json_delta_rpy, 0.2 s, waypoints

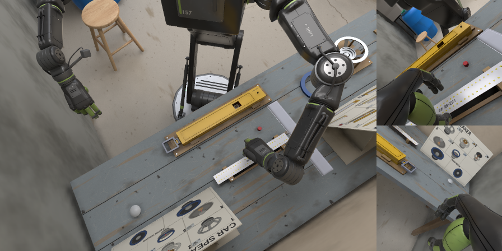R 461 -333 156, -1 0 -100, 71 70 0, 42, tips 15 18 124, 23 75 125, 6 75 125, -10 41 66, -21 39 60. L 476 292 70, -1 0 -100, 71 70 -1, 46, tips 14 -16 124, 23 -77 126, 6 -78 125, -10 -40 66, -21 -39 59. Base. Camera 743 180 951, -34 -17 -93, -25 96 -8

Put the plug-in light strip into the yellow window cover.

{"right": {"position": {"x": -0.3, "y": 0.5, "z": 0.3}, "thumb": {"thumb_x": -0.1, "thumb_y": 0.1, "thumb_z": 0.0}, "index": {"index_x": 0.0, "index_y": -0.1, "index_z": 0.0}, "ring": {"ring_x": 0.0, "ring_y": 0.1, "ring_z": 0.2}, "little": {"little_x": 0.3, "little_y": 0.0, "little_z": 0.0}}, "left": {"position": {"x": -3.1, "y": 1.3, "z": -17.0}, "rotation": {"roll": -0.1, "pitch": 0.0, "yaw": -0.1}, "thumb": {"thumb_x": 0.1, "thumb_y": 0.2, "thumb_z": 0.0}, "index": {"index_x": 0.0, "index_y": -0.2, "index_z": 0.0}, "middle": {"middle_x": -0.1, "middle_y": -0.4, "middle_z": 0.0}, "ring": {"ring_x": 0.0, "ring_y": 0.0, "ring_z": 0.1}, "little": {"little_x": 0.2, "little_y": 0.0, "little_z": 0.1}}, "base": {"forward": -0.1, "left": 0.0, "turn_left": 0.0}}
